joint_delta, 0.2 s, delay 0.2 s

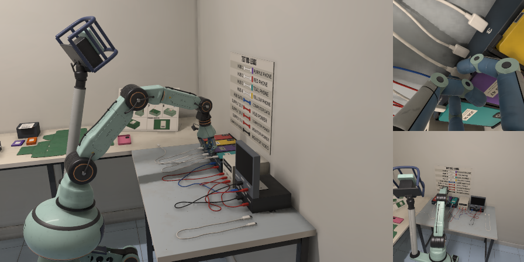R joints -15 24 72 -3 63 15, 584 148 63, 12 5 -99, 99 0 12, 18, tips 0 28 102, 12 0 131, -11 -1 131. Torso joints 74. Base. Camera 133 -1500 710, 22 93 -30, 97 -24 -2

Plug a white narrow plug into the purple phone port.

R535479545599430422485t500500498i489503495m510503496 B500500500
